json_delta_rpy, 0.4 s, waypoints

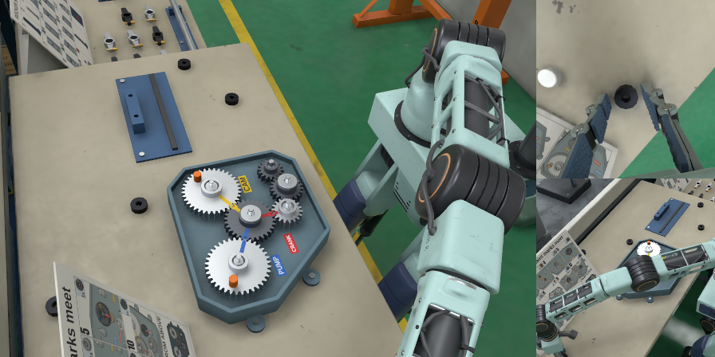R 469 540 23, 0 -1 -100, -74 67 0, 47. Base. Camera 605 551 828, -27 -60 -75, -94 34 7

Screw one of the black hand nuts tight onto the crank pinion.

{"arm": {"position": {"x": 0.0, "y": 0.0, "z": 1.0}, "rotation": {"roll": 0.1, "pitch": 0.0, "yaw": 0.0}, "grip": 0.13}}
